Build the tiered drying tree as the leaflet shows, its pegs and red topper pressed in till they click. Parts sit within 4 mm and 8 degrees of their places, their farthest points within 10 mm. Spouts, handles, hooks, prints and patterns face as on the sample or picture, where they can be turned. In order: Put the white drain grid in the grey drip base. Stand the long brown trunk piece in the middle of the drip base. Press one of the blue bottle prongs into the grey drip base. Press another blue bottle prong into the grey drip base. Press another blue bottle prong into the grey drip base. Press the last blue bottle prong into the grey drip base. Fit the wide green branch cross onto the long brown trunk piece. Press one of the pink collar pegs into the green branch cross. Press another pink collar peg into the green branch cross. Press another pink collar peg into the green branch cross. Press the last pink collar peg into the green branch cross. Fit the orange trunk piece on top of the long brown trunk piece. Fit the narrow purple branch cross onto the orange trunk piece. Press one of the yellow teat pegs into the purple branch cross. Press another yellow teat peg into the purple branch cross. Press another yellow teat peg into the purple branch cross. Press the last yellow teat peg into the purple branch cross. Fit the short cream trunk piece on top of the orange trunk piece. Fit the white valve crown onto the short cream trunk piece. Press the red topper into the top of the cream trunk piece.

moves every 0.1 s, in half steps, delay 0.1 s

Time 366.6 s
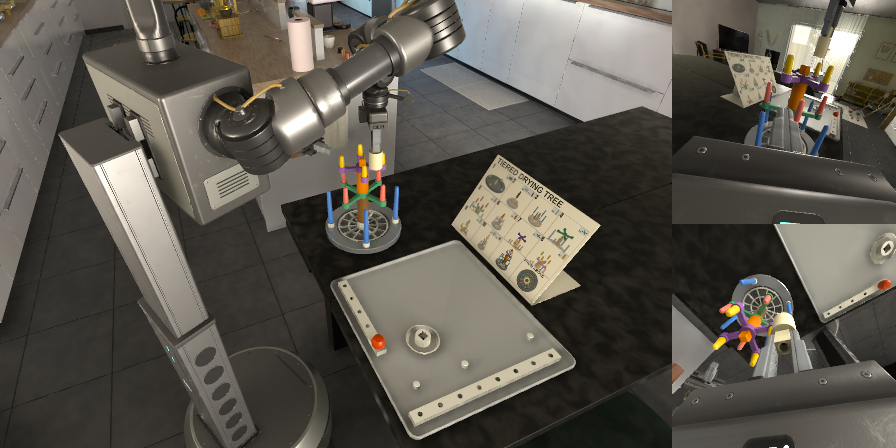C539 R521642510500600499505499400018e542550455 L489679569574500433433500426000e400636578

R463492604e438504586
R469512591e445516577
R480532560502502499500
R490538532
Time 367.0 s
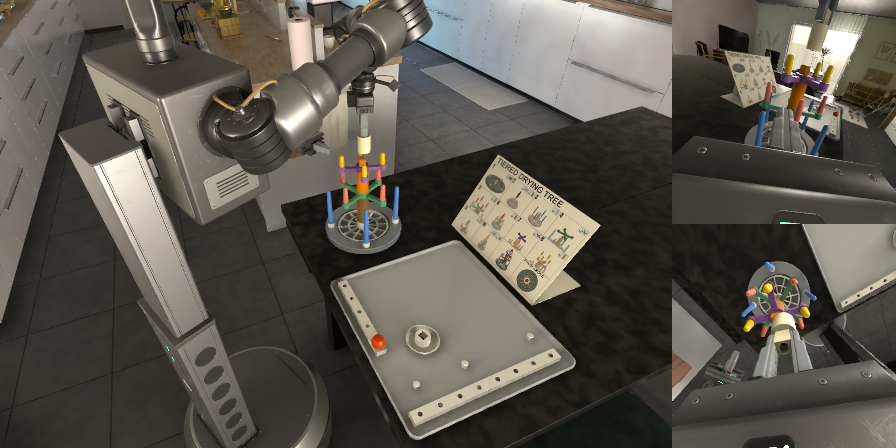C539 R514641529500600499504499400018e531550472 L489679569574500433433500426000e400636578

R498530510
hold
R501502497
hold
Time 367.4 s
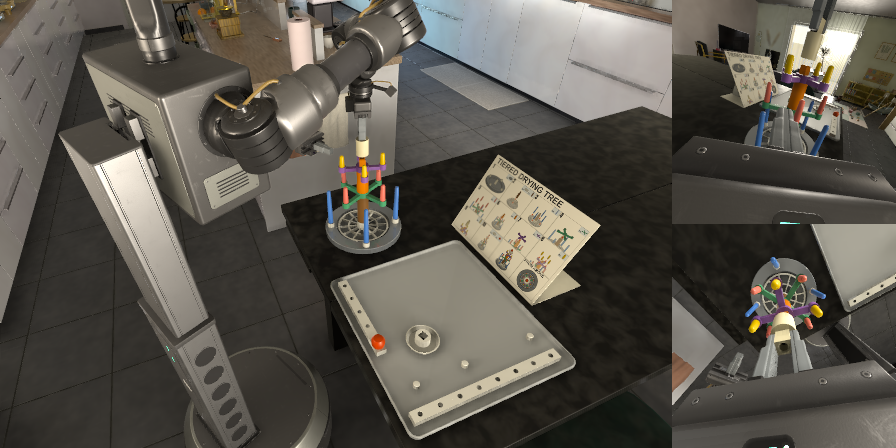C539 R514646532500600500503500400018e528554476 L489679569574500433433500426000e400635578

hold
R500508500
R499516498498500501500
R501522497
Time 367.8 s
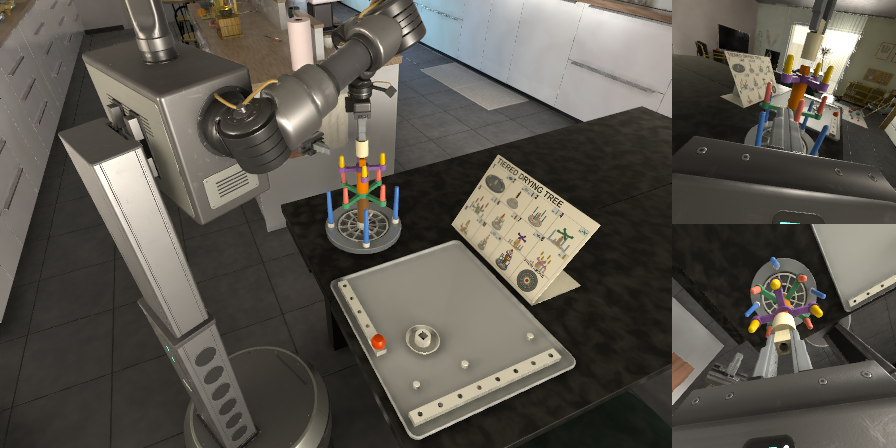C539 R513648531500600500503500400018e529555476 L489679569574500433433500426000e400635578

R502522499
R500524500
R498528501
R498534501
